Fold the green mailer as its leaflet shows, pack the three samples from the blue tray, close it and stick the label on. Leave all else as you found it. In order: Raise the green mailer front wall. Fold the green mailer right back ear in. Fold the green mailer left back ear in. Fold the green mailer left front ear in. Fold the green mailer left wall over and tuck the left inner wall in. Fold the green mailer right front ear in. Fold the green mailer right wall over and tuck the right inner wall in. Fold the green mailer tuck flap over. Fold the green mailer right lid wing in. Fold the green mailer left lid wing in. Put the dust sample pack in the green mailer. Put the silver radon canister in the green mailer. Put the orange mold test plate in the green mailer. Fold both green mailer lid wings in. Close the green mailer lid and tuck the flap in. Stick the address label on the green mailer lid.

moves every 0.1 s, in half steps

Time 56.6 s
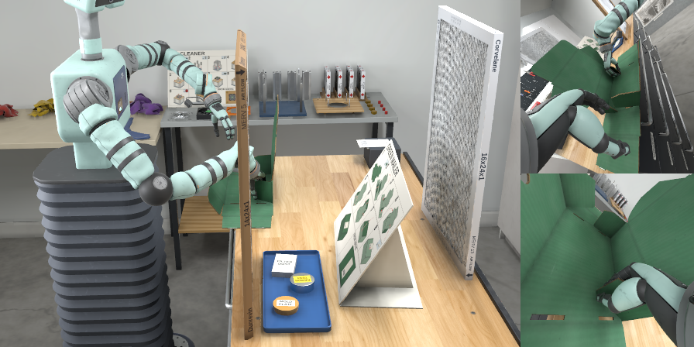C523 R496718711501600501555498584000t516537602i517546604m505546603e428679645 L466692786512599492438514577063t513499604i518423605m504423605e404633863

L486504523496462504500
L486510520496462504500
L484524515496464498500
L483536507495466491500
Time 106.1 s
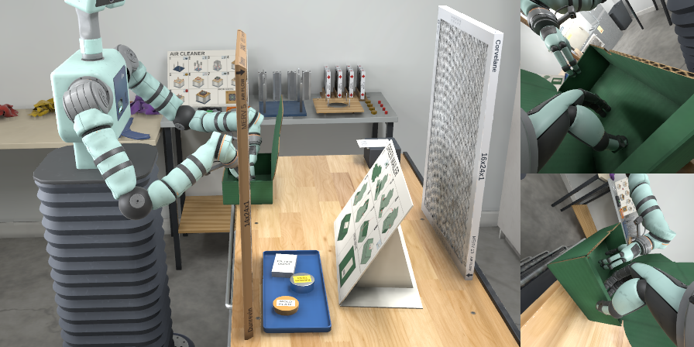C523 R488701704543590500509496600017t510526604i518555604m503556605e415688643 L491717744507600500503500600049t515491604i518429605m503430605e431681806

R515438508519516518500t502482500i500519501m500517500
R516440509523516520500t502485500i500515500m500513500 Lt497500500i501495500
R516440509523516520500i500507500 Li500495501
R516438509523518520500i500501500 Lt496501501
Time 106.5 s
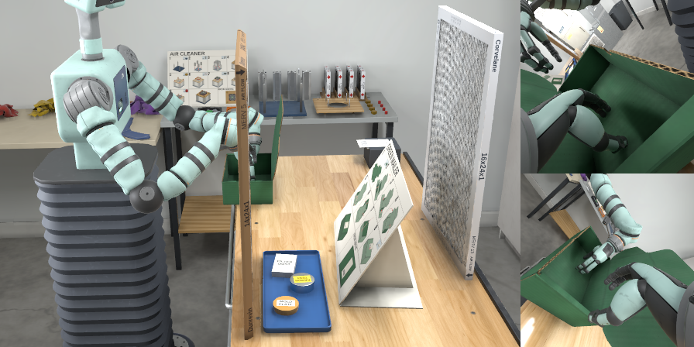C523 R491688707530595510523483596053t512507604i518574605m503572605e423683643 L491717744507600500502500600049t515491604i518429605m503430605e431681807

R515438508523518520500e527482506
R517440507524516518500 Lt496501500
R518442508524516518500
R516442509523516520500 Lt496501500i501494500
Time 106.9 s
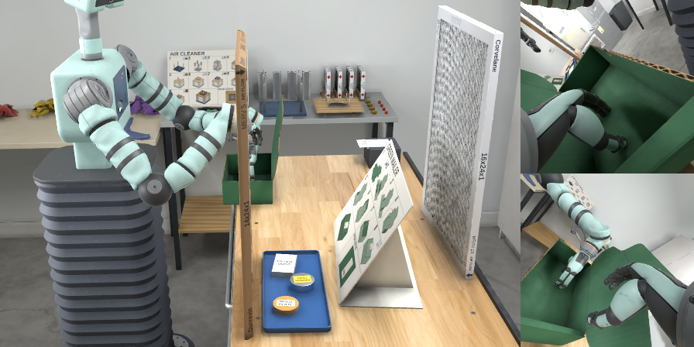C523 R494674709518595524538471588055t512506604i518573605m503573605e429678644 L491717744507600499502501600049t514491605i517430606m503430605e431681807

R518440508523518520500
R517442507523518520500 Lt495502500
R515442508523516520500e522482507
R516442509523516520500e522484510
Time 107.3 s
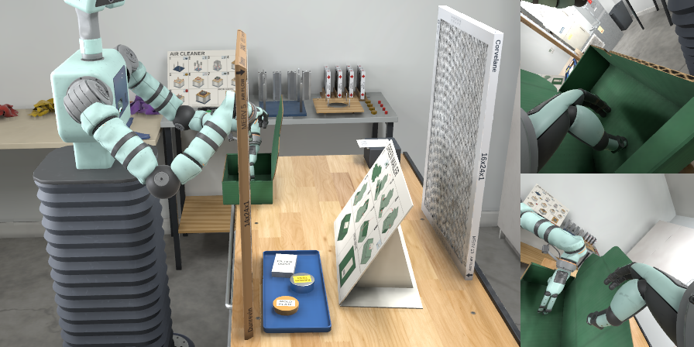C523 R497661711508592539554464576055t512506604i518573605m503573605e434673644 L491717744507600499502501600049t514491605i517430606m503430605e431681807

R518442511522518518500e521480508 Li502494500
R522442510522518518500e522478510 Lt494502499
R535444512520516517500
R558450520518512514500
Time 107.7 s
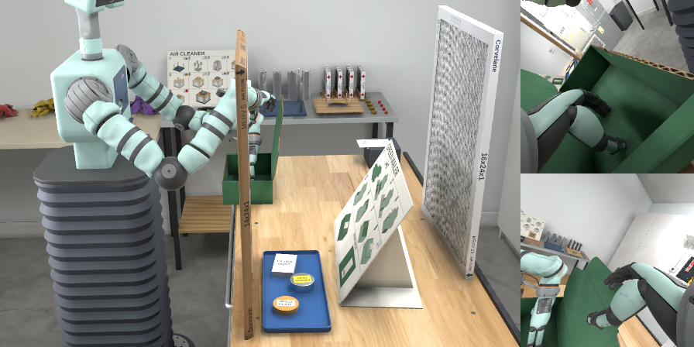C523 R502648714501585552569461562055t512506604i518573605m503573605e440668647 L491717744507600499502501600050t510493604i518430605m503430605e431681807

R574460523514510509500 Li501494500
R575486519508508506500 Lt499500500
R562520509505504503500 Lt500501500
R530556503503502500500 Lt501500500
